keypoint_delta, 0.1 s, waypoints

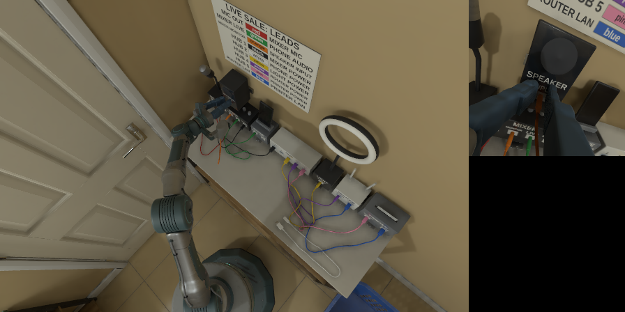R -169 1003 655, 71 19 68, 71 -10 -70, 16. Base. Camera 2046, -13 92 37, 99 14 0

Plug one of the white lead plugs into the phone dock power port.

R492480494502502499501502498 B500501500
